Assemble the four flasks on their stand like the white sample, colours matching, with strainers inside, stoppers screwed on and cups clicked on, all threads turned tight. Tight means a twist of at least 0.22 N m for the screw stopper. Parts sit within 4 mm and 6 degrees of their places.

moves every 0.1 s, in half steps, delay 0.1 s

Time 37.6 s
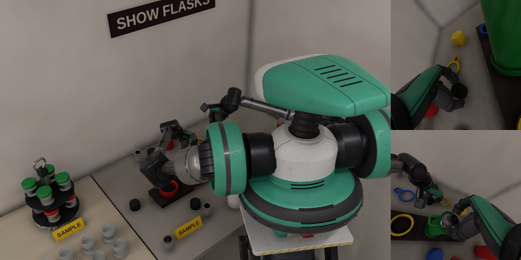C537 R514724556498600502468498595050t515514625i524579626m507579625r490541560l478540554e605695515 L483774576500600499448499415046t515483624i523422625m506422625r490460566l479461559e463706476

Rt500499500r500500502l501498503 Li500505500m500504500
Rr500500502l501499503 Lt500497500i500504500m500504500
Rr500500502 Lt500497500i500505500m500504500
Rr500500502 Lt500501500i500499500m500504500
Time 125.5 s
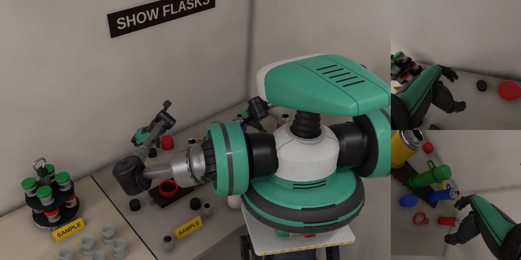C537 R551710535544586524452499588076t515501624i524592625m507592625r490540566l478539559e623657524 L443747557505597525598500481062t515492624i524415625m507415625r490460566l478461559e446694457

L498514531
L496524551
L495534565
L494544569500502500500
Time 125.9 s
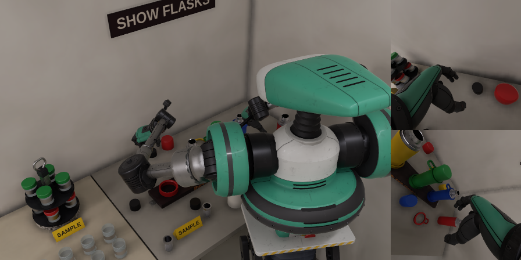C537 R551710535544586525452499588076t515501624i524592625m507592625r490540566l478539559e623657524 L442752566505597525598500481062t515492624i524415625m507415625r490460566l478461559e452698465

L495550565
L495546548
L495534532
L498520516
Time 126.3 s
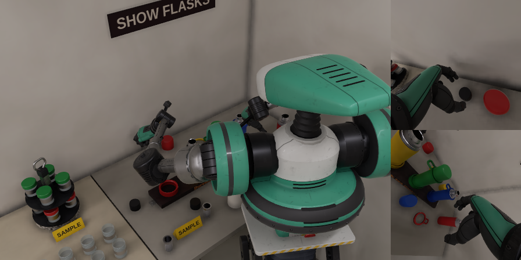C537 R551710535544586525452499588076t515501624i524592625m507592625r490540566l478539559e623657524 L441761576506597525598499480062t515492624i524415625m507415625r490460566l478461559e459701473

hold
hold
hold
L499506498
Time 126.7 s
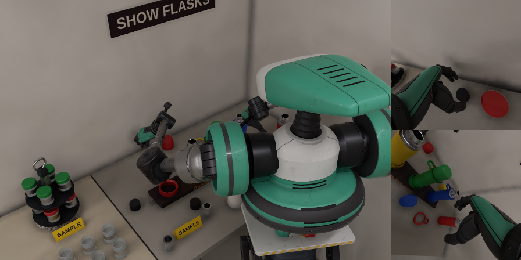C537 R551710535544586525452499588076t515501624i524592625m507592625r490540566l478539559e623657524 L441762578505597525598500480062t515492624i524415625m507415625r490460566l478461559e461702476

L501514498t500497500i500502500m500502500
L500524500498500499500t501495500i500503500
L500530500t500498500i500502500
L500534500t500496500i500503500m500502500
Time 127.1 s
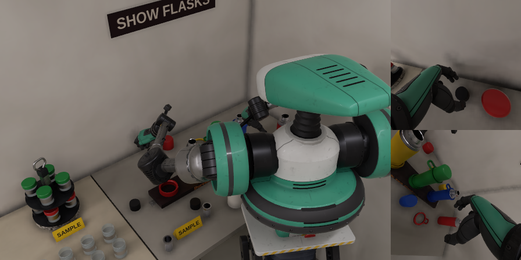C537 R551710535544586524452499588076t515501624i524592625m507592625r490540566l478539559e623657524 L441767578505597524598500480057t515488624i524417625m507416625r490460566l478461559e462703476

L501536498t500498500i500503500m500502500
L500530500t500496500i500505500m500505500
L502524501t500496500i500505500
L500514500t500496500i500505500m500504500
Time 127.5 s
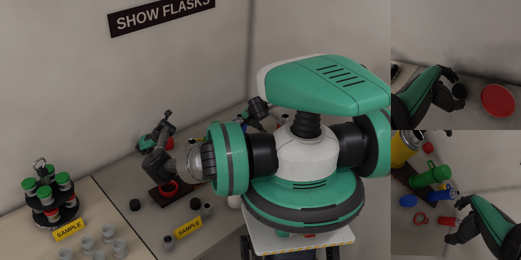C537 R551710535544586524452499588076t515501624i524592625m507592625r490540566l478539559e623657524 L441773577505597524598500480050t515486624i524421625m507420625r490460566l478461559e464705477

L501508498t500496500i500505500m500504500
L500502500t500496500i500505500m500504500
Lt500496500i500505500m500504500
Lt500496500i500505500m500504500
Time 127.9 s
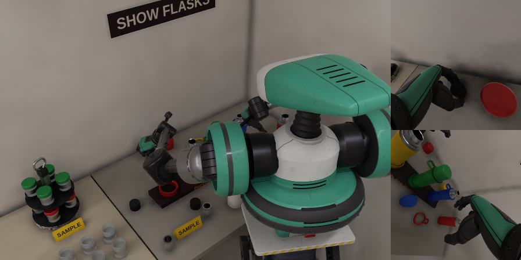C537 R551710535544586524452499588076t515501624i524592625m507592625r490540566l478539559e623657524 L441774577505597524598500480040t515481625i524427625m507425625r490460566l478461559e465705478

Lt500501500i499500500m500504501
Lm500504501
Li500499500m500505500
R505500504499500502500t500497500i500504500m500504500 Lt500498500i500501500m500501500
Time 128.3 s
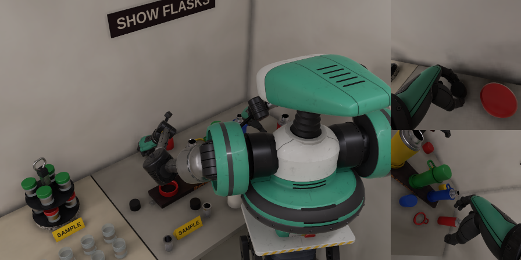C537 R551710535544586524452499588076t515501624i524592625m507592625r490540566l478539559e623657524 L441774577505597524598500480039t515483625i523427625m507430626r490460566l478461559e465705478

R512502508496502507500 Lt500489498i500505499m500503498r500500499l501500499
R525506515492504512500t500497500 L502492499t501483497i499507499m500505498r500500497l501500497
R535510524491506518500 L504480499t501486497
R545512533489508524500 L511462499499502502500t501484497i499508499m499508498r500500497e481486493
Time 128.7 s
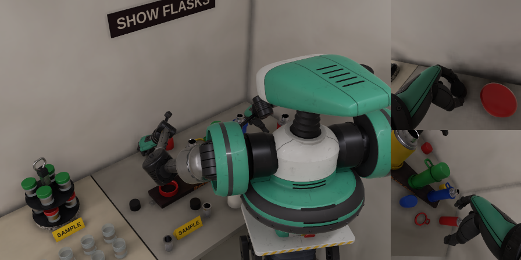C537 R554711537539590521454500589083t515498624i524596625m507596625r490540566l478539559e628658524 L441773577505597524598500480035t515479624i524429625m507430625r490460564l479461557e465705478

R552514537486510529500 L519444499499506502500t501482496i499510498m499509497r500500497l501499497
R555516542485510531500 L536430497500510500500t501481496m499510497
R552518543485510533500 L559424497501514498500t502479495i499511497m500510496r500500497
R544520543487510534500 L578424496500520500500t502477494i499512497m500511496r500500497l500500498
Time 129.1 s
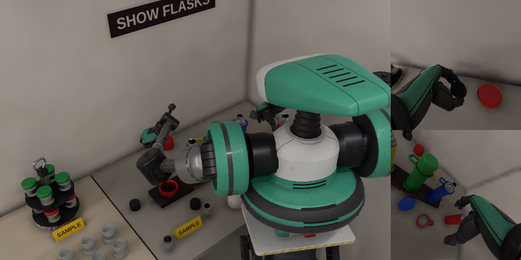C537 R565715546518598508461499592084t515497624i524596625m507596625r490540566l478539559e652665517 L449760577507597524597500474034t515479624i523429625m506430625r490460561l479460554e460702474

R536524541487510534500 L588428497500524500500t502474492i499513496m500512495l500500498
R530524541487510534500e556518461 L592430498498524499500t502472492m500513496r500499497
R522526541487510534500e547516465 L596432499498524499500i498513496l500499499
R511528542488510536500e535522470 L596432497500526500500
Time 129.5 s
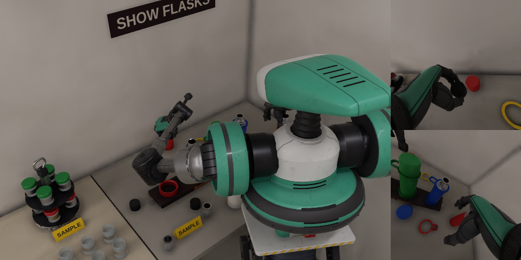C537 R570720553497600499467500594084t515497624i524596625m507596625r490540566l478539559e662668511 L465747577510597523592500460034t515479624i524429625m506431625r490459558l479460552e458701473

R503530542490510537500e523526477 L596434497501526498500
R495530540490510535500e514522485 L594434497499526498500m499513495r499499499l500499499
R487530540490512535500 L594434499498524499500e511486528
R477532539490512537500 L594434497500524500500
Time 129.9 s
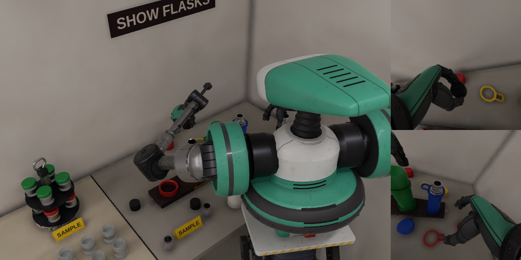C537 R569727562469595492475500597084t515497624i524596625m507596625r490540566l478539559e667674506 L488731576514597520582500442034t515479624i523429625m506431625r490458557l478459551e459698478

R469532539492510537500 L594434497500524500500
R461534537492510535500 L598442498498526499500
R456534538494510536500 L604450497498528499500
R453538535495510534500 L609462497501528498500e535492539
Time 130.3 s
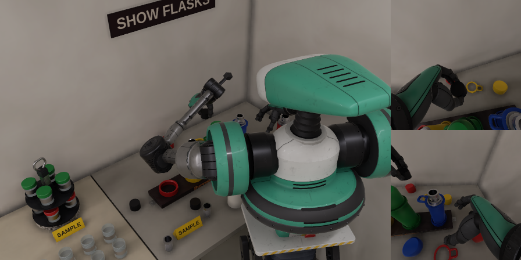C537 R561732569448584489481500598084t515497624i524596625m507596625r490540566l478539559e665679507 L506720575517597518572500430034t515479624i523429625m506431625r490458556l478459551e463696483

R456542532495510532500 L611472497501528498500
R462540525497508526500 L606482498500528500500
R472538517499506518500 L596492497500526500500
R483528510499504510500 L578504496500522500500
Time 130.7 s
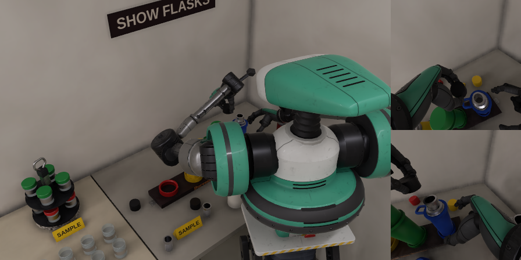C537 R553740576431572491486500599084t515497624i524596625m507596625r490540566l478539559e659688508 L528715574521597514556500417034t515479624i523429625m506431625r490458556l478459551e472696491

R493514504 L557514497501516498500
L534514499501508498500
L515508500
hold
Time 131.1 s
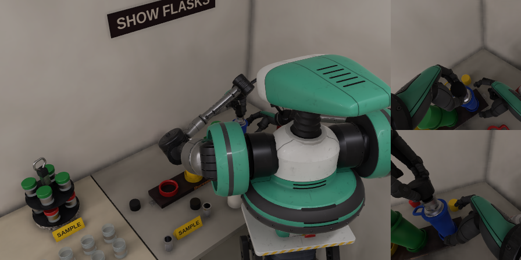C537 R551743577429569491488500599084t515497624i524596625m507596625r490540566l478539559e656692508 L539717574522597512548500412034t515479624i523429625m506431625r490458556l478459551e478697494

hold
R494506498 Lt502470490i499515496m500514495r500499499
R486512498 Lt503468489i499516496m500515494
R476520496 L498502499
R468526495 L496506499t503468489
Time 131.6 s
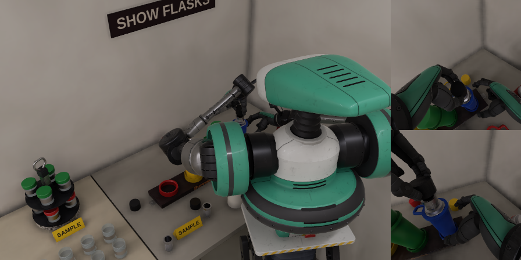C537 R549745577429569491488500599084t515497624i524596625m507596625r490540566l478539559e654694509 L539717574522597512548500412033t515478624i524429625m506431625r490457556l478458551e478697494

R464532494 L496514499
R464534494t500503500i500497500m500497500 L496518499
R470528496t500504501m500498500 L498522499
R476522496t501512501i500494501m500494500r500500498l501500498 L500524500e493504494
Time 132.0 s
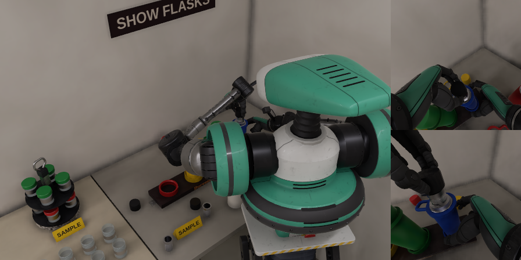C537 R543751576429570491487500599082t515498624i524595625m507596625r490540566l478539559e649698509 L538720574523597512548499412033t515478624i524429625m506430625r490457556l478458551e477698493

R484514498t500504500i500496500m500496500r500500501l501500500 L500524500
R492508498i500495500m500495500r500500501l500500501 L500518500
R498502499t500501499m500495500 L500512500
R498500499t500503500i500495500m500495500 L500508500
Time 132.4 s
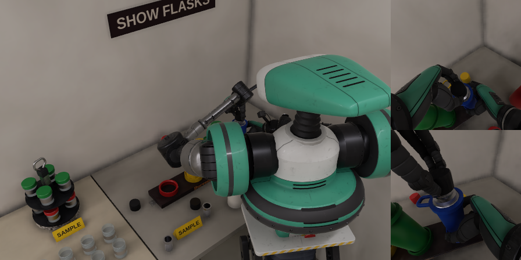C537 R539754575429570491488500599069t515504625i524589625m507589625r490540566l479539560e645701509 L538724574523597512548500412033t515478624i524429625m506431625r490457556l478458551e476699492

Rt500504500i500495500m500495500
Rt500505500i500495500m500495500
Ri500495500m500495500
Rt500504500i500495500m500495500
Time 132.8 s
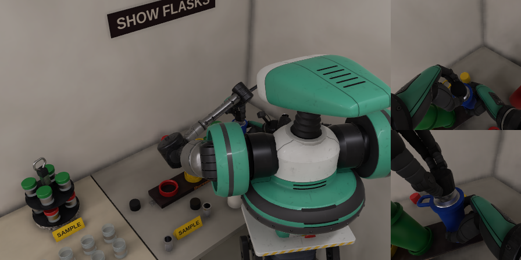C537 R539754575429570491488500599059t515509624i524583625m507584625r490540566l478539560e645701509 L538725574523597512548500412033t515478624i524429625m506431625r490457556l478458551e476699491

Rt500504500i500495500m500501500
Rt500501500i500499500m500499500 L498506499500504500500t503470490m499514495
Rt500513499i499494500m500492499r500500498l501500498 L498506499500516500500t502472491i498515496m499513495
Rt501526496i499487498m499486497r500500497 L499506502500530500500t502474493i498514497m500512496
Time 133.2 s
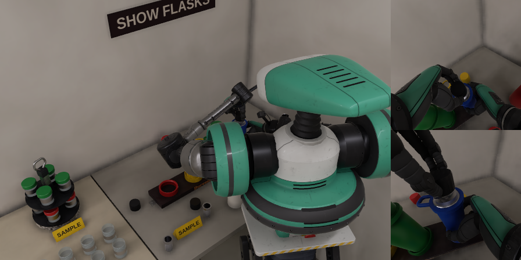C537 R539754575429570491488500599056t515511624i524581626m507583626r490540566l478539560e645701509 L538725574523597512546500411033t515478624i524429625m506431625r490457556l478458551e476699491

R500500500t502535492i498482497m499482495l501500497 L499506504499538502500t501475493i498513497m500511496
Rr500500497 L499506502498540499500t501476494
Rt503535491i498481496m500481495r500500497l500500497 L499506502498538499500t501476494i498512497m500510497
Rr500500497 L499506502500536500500t501477494
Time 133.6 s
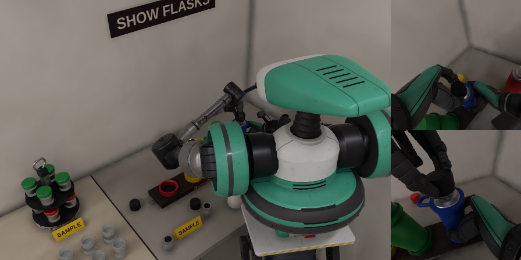C537 R539754575429570491488500599051t515513624i523579625m506581625r490540562l479539556e645701509 L538725574525597505519500402034t516479624i524429625m506431625r490457556l478458551e471698489

Ri499481497r500500497l500500498 L499506502500524500500
Rr500500497l500501498 Lt500477494i499511497m499509497
hold
Rr500501498l500501498
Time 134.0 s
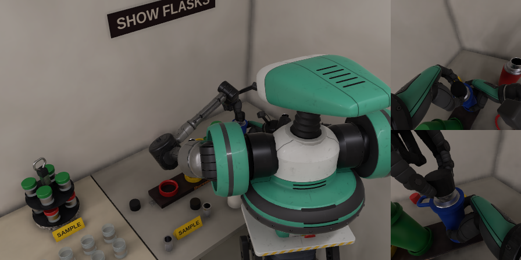C537 R539754575429570491488500599051t516514625i524580625m507581625r491540559l479540553e645701509 L538725574526597503509500400034t516479624i524429625m506431625r490457556l478458551e470698488

Lt500483496i499509498m500507498
Lt500494499i500503499m500502499
Rr499501499l500501499 L499506498499498502500t500501500i500499500m500499500
L499506498499496502500t500501500i500499500m500499500
L501506498498494501500t500502500i500498500m500498500
Rt502535491r500501499l500500499 L502502501496486505500t500502500i500498500m500498500
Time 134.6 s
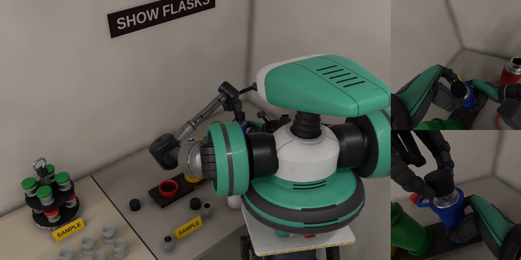C537 R539754575429570491488500599051t515513625i524579625m507581625r490541557l478541552e645701509 L538725574525597503510500401037t516481624i524428625m506430625r490457556l478458551e470698488

L504498501496478514500t500505500i500494500m500493500r500501501l500501501
L506496500495474517500t500506500i500492500m500491500r500501502
L504494499495474517500t499505500i500494500r500502506l500501504e531482529
L504496501495474517500t499502500r500501504l501501504
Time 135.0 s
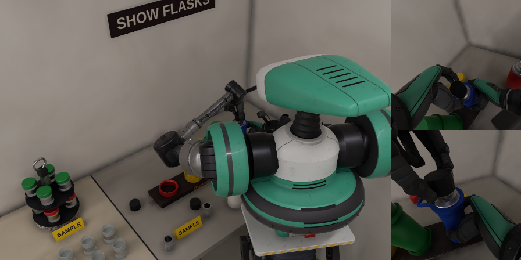C537 R539754575429570491488500599051t515513625i524579626m507581625r490542556l478541551e645701509 L538725574518598503523499403048t516485624i524422625m506423625r490458557l478459551e474697491

L504496501495474517500l501501506
L504498501493474519500r500500502
L504496501493472517500l500501504
L504498501495468511500r500500502l500500502
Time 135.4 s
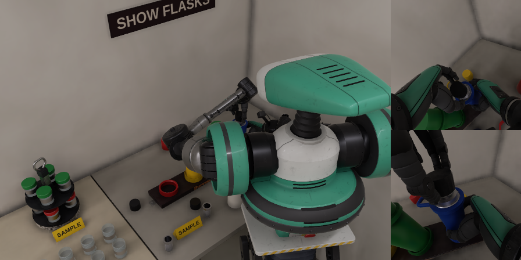C537 R539754575429570491488500599051t515513625i524579626m507581625r490542556l478541551e645701509 L538725574505600501542499409053t515487624i524419625m506419625r490459561l479461557e482694497

L502500501499468504500t500497500i500503500m500502500r500500504
L501500498500480500500t500495500i500505500m500504500
Lt500495500
L498500499t500496500i500505500m500504500
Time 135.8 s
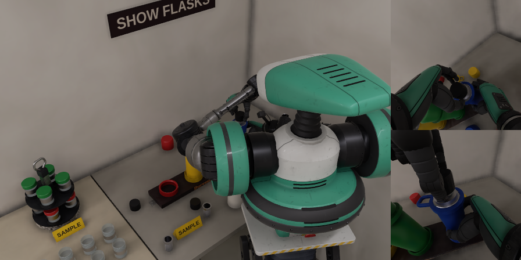C537 R539754575429570491488500599051t515513625i524579626m507581625r490542556l478541551e645701509 L539725574500600500559500419047t515484624i524423625m506422625r490459566l478461559e489693500

Lt500496500i500504500m500504500
Li500504500m500504500
L500500500500502500500t500501500i500504500m500504500
L500500500500512500500t500502500i500504500m500504500
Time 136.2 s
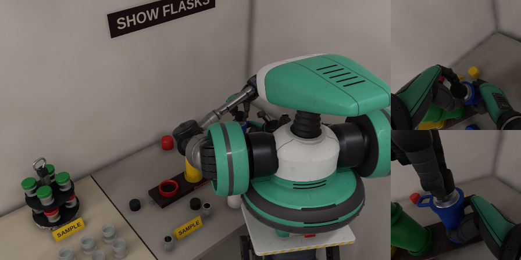C537 R539754575429570491488500599051t515513625i524579626m507581625r490542556l478541551e645701509 L539725574500600500559500419040t515482624i524427625m506426625r490459566l478461559e489693500

L500500500500528500500i500504500m500504500
L500500500500560500500i500499500m500504500
L500500500500592500500m500504500e427494470
L501500498500610500500m500504501
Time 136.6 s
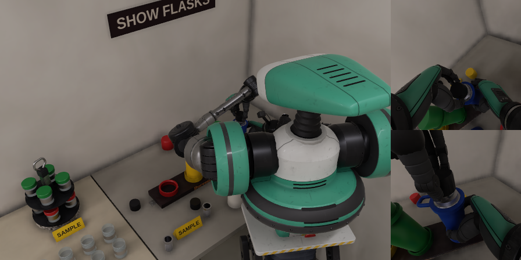C537 R539754575429570491488500599051t515513625i524579626m507581625r490542556l478541551e645701509 L539725574500600499532499405039t515484624i524429625m506432625r490459566l478461559e479693497

L501500498501614498500t500494500i499503500m500501500
L502500499501616498500t501485498i499507499m500504498r500500497l501500498
L502498501501614498500t502478495i499512497m500507496
Rt504536491m499483496r500501500 L502498501501612498500t502479495i499513497m500508497r500500497l501500497
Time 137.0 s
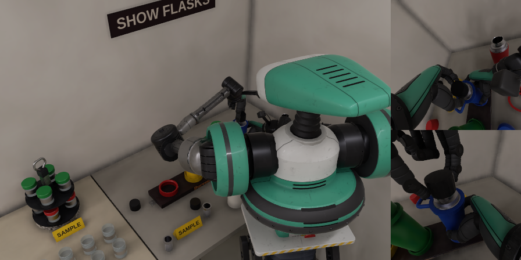C537 R539754575429570492488499599051t515513624i524578626m507580625r490542556l478541551e645701509 L539725574499600499463499407034t515480624i524428625m506434625r490459566l478461559e471692492

L502498501499610498500t501479495i498516497m500510497r500500497
L502496499499612498500l501500498
L502496499501614498500r500500497l500500498
L502498499501610498500r500500497l500500498
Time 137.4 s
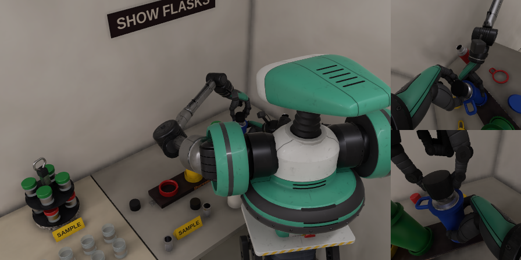C537 R539754575429569492488499599051t515512625i525578626m507580625r490543556l478541551e645701509 L538725574499600499408499461032t515479624i524429626m506435625r490460562l479461556e475689496

L502498499500602500500
L501498498500576500500t503478494r500499497l500499498
L501498498500536500500
hold
